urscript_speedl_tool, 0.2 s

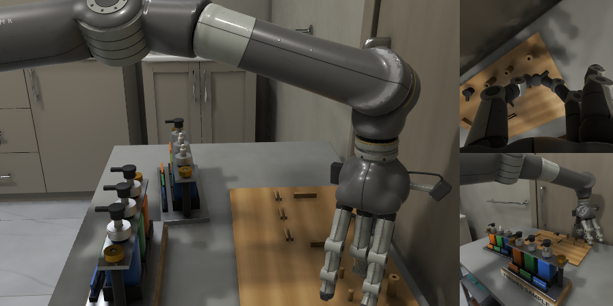R 217 463 606, 5 100 -6, -53 -2 -85, 15, tips 0 -20 175, 30 105 172, 0 19 177, -30 100 174. Camera 537, 0 42 91, 100 0 0

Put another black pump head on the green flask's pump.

speedl(in_tool([-0.119, -0.033, -0.195, 0.11, 0.04, -1.40]), a=5)
rq_move(254)
set_thumb([0.000, 0.000, 0.000])
set_index([0.000, -0.008, 0.004])
set_middle([0.000, -0.004, -0.006])
set_ring([0.000, -0.015, 0.005])
